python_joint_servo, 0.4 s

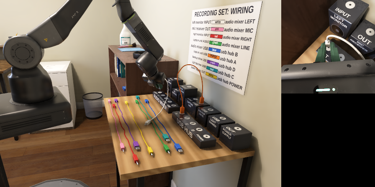R joints 12 57 83 86 26 -115, 667 -34 830, 64 32 -70, 44 -90 -1, 11. Torso joints 478. Base. Camera 19 -835 1153, 52 79 -34, 84 -55 0
arm.servo_j([0.213, 0.986, 1.455, 1.509, 0.462, -2.007])
arm.gripper.move(0.011)
torso.move(0.478)
base.move(0.000, 0.000, 0.000)

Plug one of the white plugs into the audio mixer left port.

arm.servo_j([0.218, 1.009, 1.450, 1.543, 0.465, -2.049])
arm.gripper.move(0.000)
